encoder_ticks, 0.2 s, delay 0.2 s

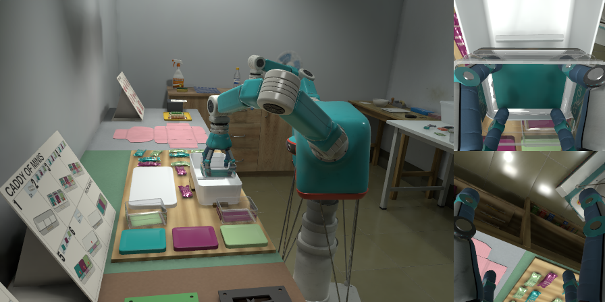R joints 98 110 -66 117 117 -104 -57, 333 -442 993, 1 0 -100, 0 100 0, 126, tips 0 -73 123, 72 0 123, 0 72 123, -72 0 123. L joints 131 76 -116 120 -64 71 -62, 405 267 896, 0 0 -100, -47 -88 0, 81, tips 0 48 124, 47 0 126, 0 -46 125, -47 0 125. Torso joints 285. Base. Camera 251 1431 1323, 10 -95 -30, -99 -12 5
3167,3301,1292,3378,3385,868,1401,126,0,-73,123,72,0,123,0,72,123,-72,0,123,3535,2912,724,3413,1325,2851,1343,81,0,48,124,47,0,126,0,-46,125,-47,0,125,285,0,0,2048

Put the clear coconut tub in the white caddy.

3168,3301,1294,3377,3386,865,1401,126,0,-73,123,72,0,123,0,72,123,-72,0,123,3480,2910,680,3448,1247,2771,1371,126,0,82,113,91,0,108,0,-92,107,-91,0,108,284,0,0,2048
